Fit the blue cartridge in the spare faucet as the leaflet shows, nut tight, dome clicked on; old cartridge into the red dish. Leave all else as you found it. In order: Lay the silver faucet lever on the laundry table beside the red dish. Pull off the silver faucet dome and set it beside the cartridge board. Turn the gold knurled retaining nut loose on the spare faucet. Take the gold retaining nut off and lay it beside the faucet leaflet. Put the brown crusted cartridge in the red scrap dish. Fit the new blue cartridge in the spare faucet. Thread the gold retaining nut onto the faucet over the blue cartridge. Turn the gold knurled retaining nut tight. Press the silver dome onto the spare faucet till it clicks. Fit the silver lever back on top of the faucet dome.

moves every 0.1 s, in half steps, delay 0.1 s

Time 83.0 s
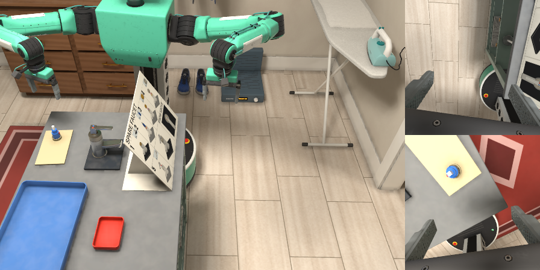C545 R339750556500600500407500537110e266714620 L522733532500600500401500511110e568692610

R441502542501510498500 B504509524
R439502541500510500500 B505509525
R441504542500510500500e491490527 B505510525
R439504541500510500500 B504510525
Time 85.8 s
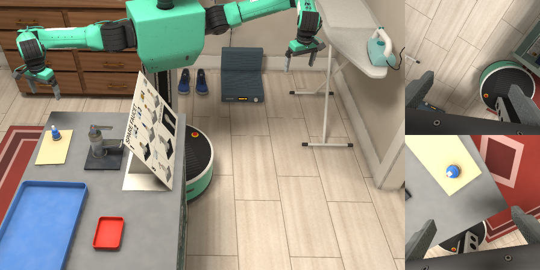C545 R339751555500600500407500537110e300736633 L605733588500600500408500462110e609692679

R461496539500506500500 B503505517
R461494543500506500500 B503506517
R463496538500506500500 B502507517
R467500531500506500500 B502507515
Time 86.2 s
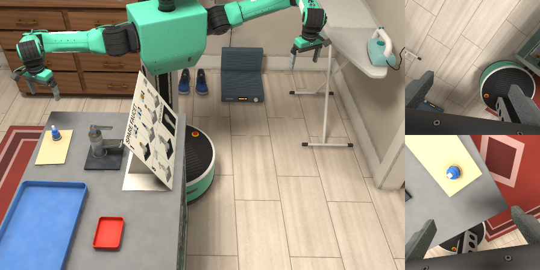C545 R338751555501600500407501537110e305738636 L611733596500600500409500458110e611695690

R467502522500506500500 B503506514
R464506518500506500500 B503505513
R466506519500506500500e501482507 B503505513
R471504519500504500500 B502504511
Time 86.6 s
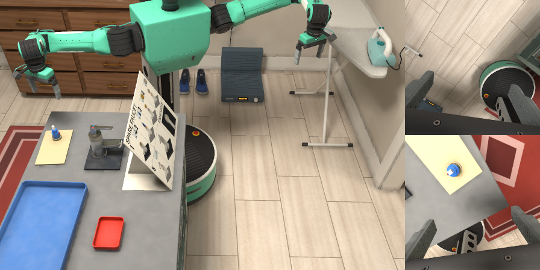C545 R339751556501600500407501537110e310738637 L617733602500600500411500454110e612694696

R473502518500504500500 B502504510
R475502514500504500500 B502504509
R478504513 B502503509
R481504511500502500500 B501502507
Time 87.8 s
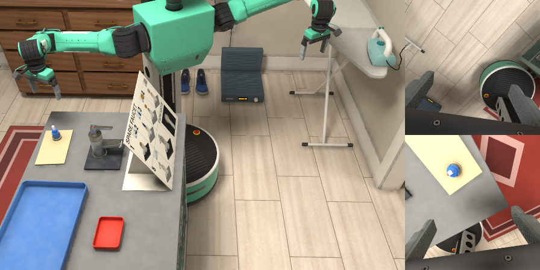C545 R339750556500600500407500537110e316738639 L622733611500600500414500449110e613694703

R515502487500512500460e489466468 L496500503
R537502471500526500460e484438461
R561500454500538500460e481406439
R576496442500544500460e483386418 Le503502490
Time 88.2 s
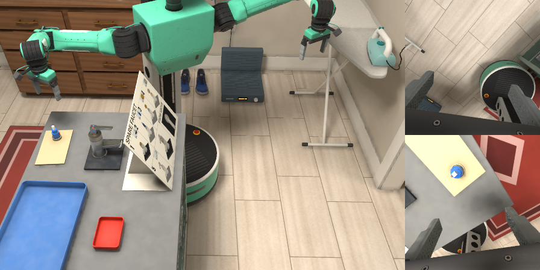C545 R345750552500600500412500548072e314728635 L622733611500600500414500449110e613694703

R586496435500548500500e489382401
R587496433498548499500e499396386
R587496433498548499500e504434366
R587496433499546497500e507478350
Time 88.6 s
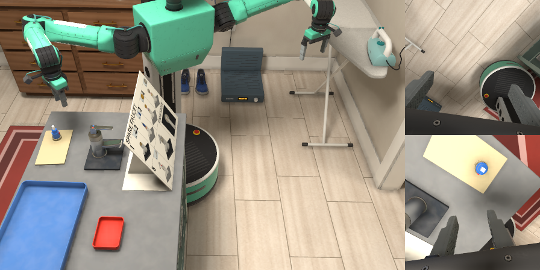C545 R363749538499600500434499575042e313708616 L623733611500600500414500449110e613695703

R585496433499546497500e512512341
R585498433498548499500 L496500500
R585500433498552499500
R582506438498552499500
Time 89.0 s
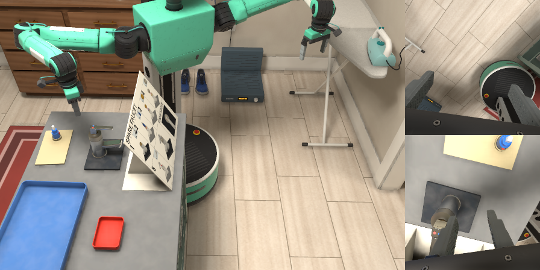C545 R382748524500600500464500593042e317710589 L622733611500600500414500449110e613694703

R565516450498550499500
R545524464500546500500
R521520484500528500500
R504510496498510499500
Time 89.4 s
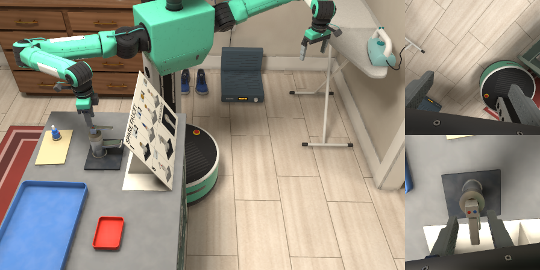C545 R396751514500600501498499600042e322715574 L623733611500600500414500449110e613695704

hold
hold
hold
hold
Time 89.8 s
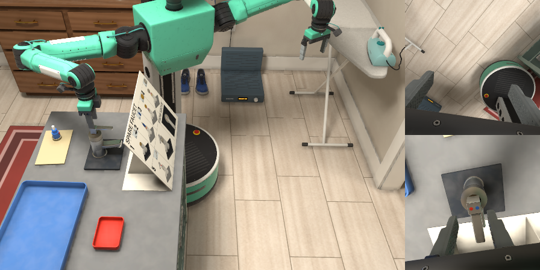C545 R396751514500600500499500600042e322715574 L623733611500600500414500449110e613695704

R494504499
R491506500
hold
hold
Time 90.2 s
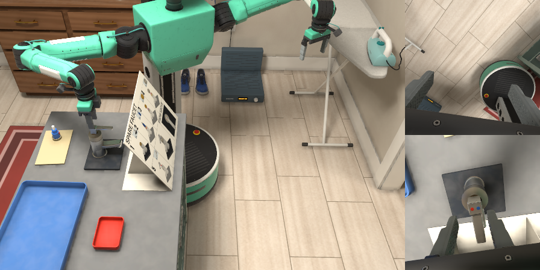C545 R396751514500600500499500600042e321715575 L623733611500600500414500449110e613695704

hold
R493510505500500504500
R490518511502500510500
R491528509
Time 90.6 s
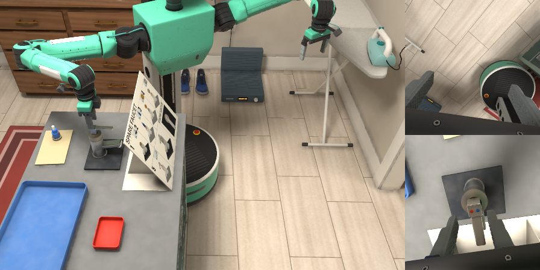C545 R395753515497600500499500600042e322715574 L623733611500600500414500449110e613695704

R494536504
R495542502
R495542502
R493534501
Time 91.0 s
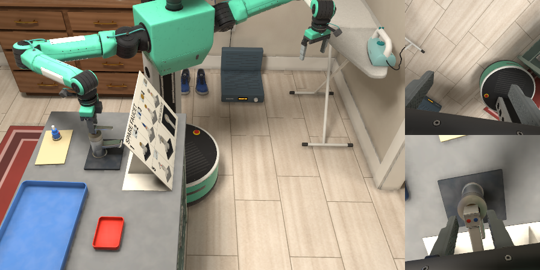C545 R395760515495600501499499600042e321714575 L623733611500600500414500449110e613695704

R496520500
R496512500
hold
R495504502
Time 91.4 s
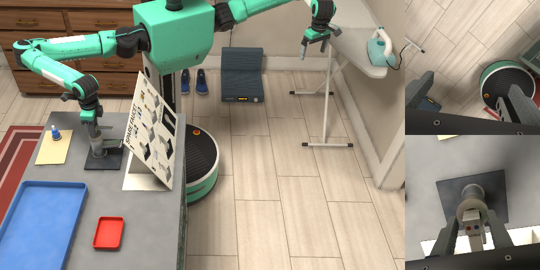C545 R395763515496600500499500600042e321714576 L623733611500600500414500449110e613695704

R496502503500500500460
R497502501500500500460
R496502500500500500460
hold
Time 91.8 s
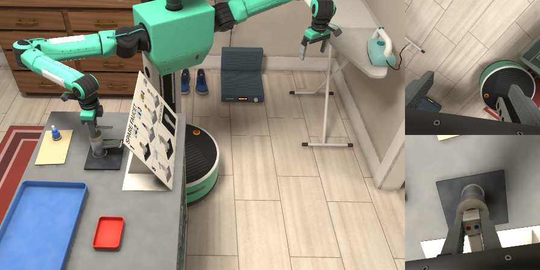C545 R395763515495600500499500600022e321714576 L623733611500600500414500449110e613695704

R495504502
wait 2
R495498502
R495492502
R496484500
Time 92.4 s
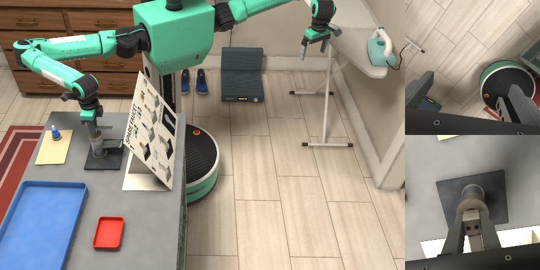C545 R395762515495600500499500600022e321714576 L623733611500600500414500449110e613695704

R496480500
R495476502
R492472498
R477474484499500502500
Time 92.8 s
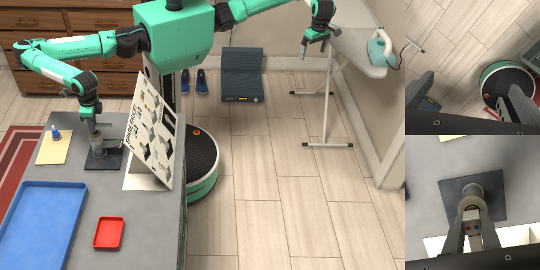C545 R395757515495600500499500600022e321714575 L623733611500600500414500449110e613695704

R458478468500500504500
R439488447501500507500
R430498430501500507500
R432508417499500506500
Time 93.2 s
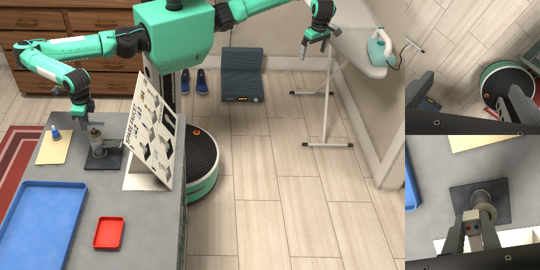C545 R385752507492600501500499600022e322715573 L623733611500600500414500449110e613695704

R440514410499500506500
R453522405498500508500
R467532404498500508500
R488540403498500508500
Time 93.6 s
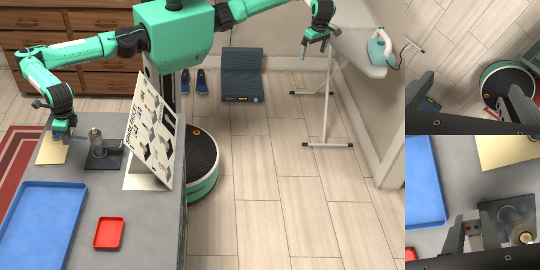C545 R375755487487599501500499600022e328721563 L623733611500600500414500449110e613695704

R509546406498498508500
R527552413498498508500e582556402
R543556423498500508500e588550408
R556556432498500508500e593544412
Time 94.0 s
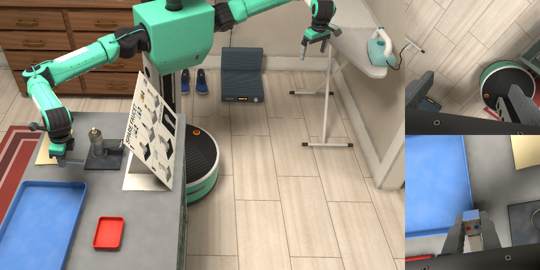C545 R377765468482598501500499600022e340731547 L623733611500600500414500449110e613695704

R565560441499498506500
R572560449497498505500
R578562456497500505500
R579564463499500506500
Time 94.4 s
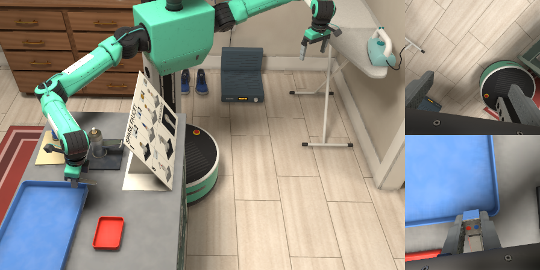C545 R392777456477597501500499600022e355738535 L623733611500600500414500449110e613695704

R575566470499500506500
R559564480499500506500
R539560488497498505500
R518546495
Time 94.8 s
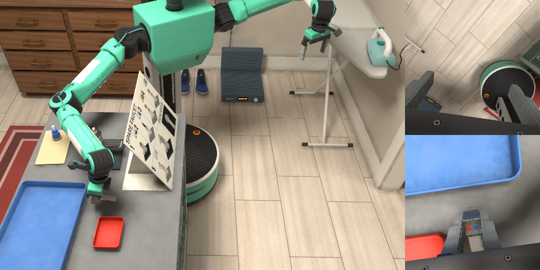C545 R406790451472596501500499600022e367744529 L623733611500600500414500449110e613695704

R504532502500500500500
R497522501
R497516501
hold
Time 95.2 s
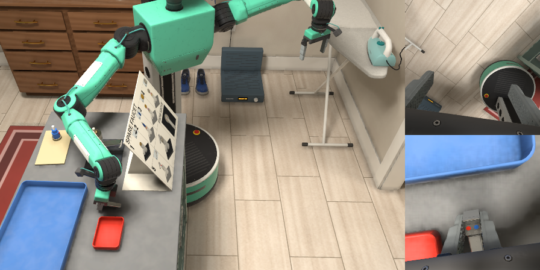C545 R408796450472596500500499600022e368746529 L622733611500600500414500449110e613695704

hold
R497502501
hold
R497504501500500500513
R496502503
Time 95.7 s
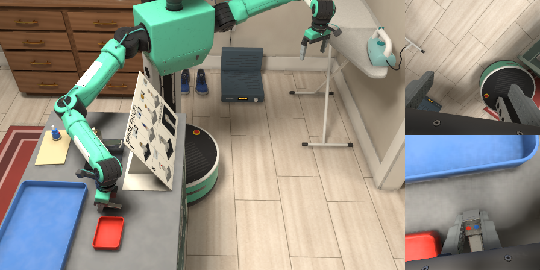C545 R408797450471596500500499600022e368746529 L623733611500600500414500449110e613695704

hold
hold
R497502501
R500494500
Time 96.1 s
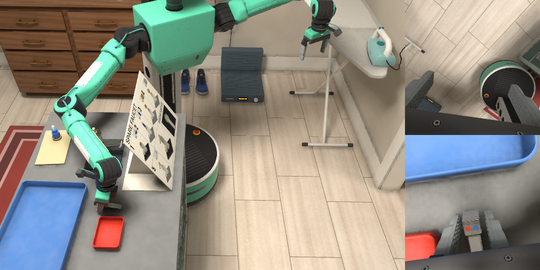C545 R408797450471596500500499600035e368746529 L623733611500600500414500449110e613695704

R504482502
R507470504
R504464504498500499533
R482462509500500496500
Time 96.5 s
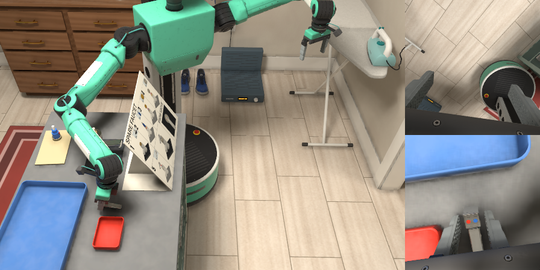C545 R409791450471596500500500600043e368744528 L623733611500600500414500449110e613695704

R454462515501500494500
R425462525500500491500
R410460538501500489500
R404458549501500489500
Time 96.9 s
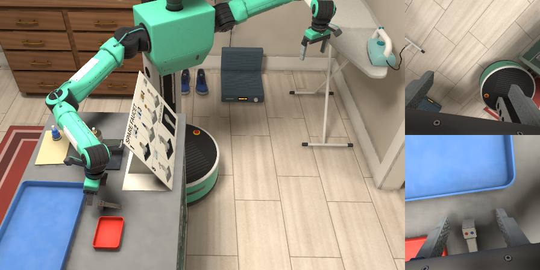C545 R396782455477597500500500600068e356739535 L622733611500600500414500449110e613695704

R412460557500500491500
R421458566500500491500
R431456575502500492500
R447454585502500492500
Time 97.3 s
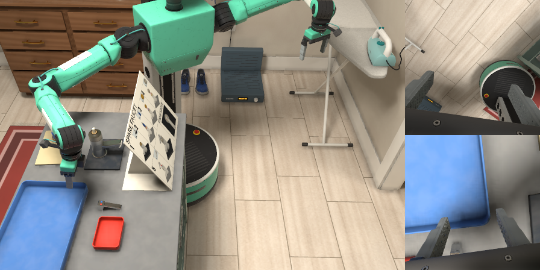C545 R380772468483599500499500600068e338731549 L623733611500600500414500449110e613695704

R463456593501502489500
R484458599501502489500
R504460605503500490500
R525464602503500490500
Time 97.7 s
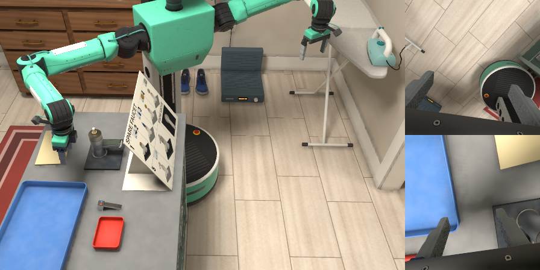C545 R376762488489599500499500600068e325719566 L622733611500600500414500449110e613695704

R541470598501500489500
R554478594500500491500
R561484588503500490500
R560496572503500490500
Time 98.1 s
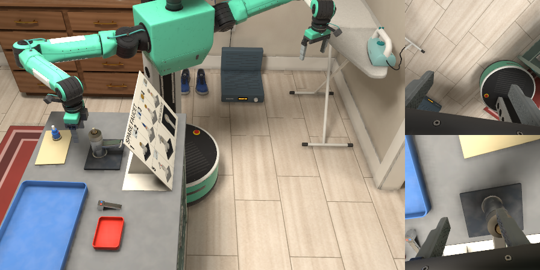C545 R387756508496600500499500600068e321713576 L623733611500600500414500449110e613695704

R549508553500500491500
R528510529501500494500
hold
R497504501
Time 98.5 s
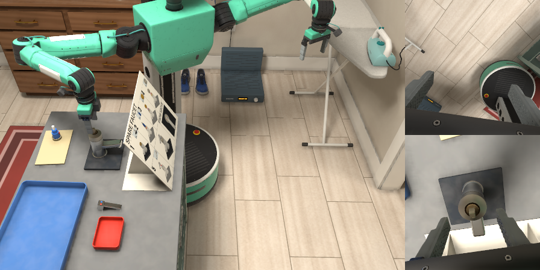C545 R395756515500600500500500600068e320712578 L623733611500600500414500449110e613695704

hold
R497506501
R497520501
R496534500
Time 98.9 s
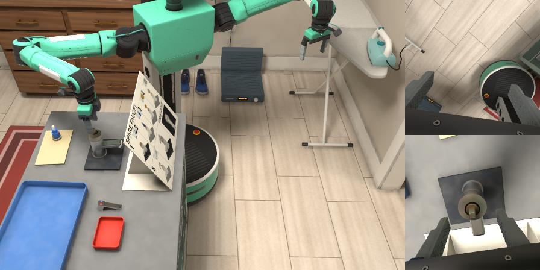C545 R395757515500600500500500600068e320712577 L623733611500600500414500449110e613695704

R496542500
R496544500
R496546500
R495544502
